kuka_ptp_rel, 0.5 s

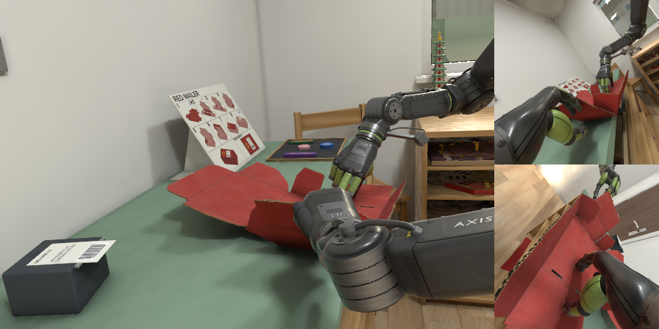R joints 26 40 -50 106 50 -49 -39, 443 -103 797, 35 -5 -94, 20 98 3, 74, tips 13 4 124, 21 94 125, 6 91 125, -10 41 64, -21 40 58. L joints 13 59 -35 85 -26 54 74, 425 240 866, 24 -65 -72, -30 65 -70, 28, tips 15 -25 124, 23 -68 125, 6 -68 125, -10 -40 66, -21 -39 59. Torso joints 451. Base. Camera 327 802 1132, 35 -90 -25, -94 -34 -10

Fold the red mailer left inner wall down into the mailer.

R: GRIP(74.9)
R: SET_middle({middle_x 0.0, middle_y 1.3, middle_z 0.0})
R: SET_ring({ring_x 0.0, ring_y -1.0, ring_z 0.9})
L: PTP_REL {A1 17.25, A2 -8.41, A3 -8.65, A4 -8.20, A5 -9.08, A6 16.31, A7 6.59}
L: GRIP(28.4)
SET_base({forward 0.0, left -0.1, turn_left 0.05})
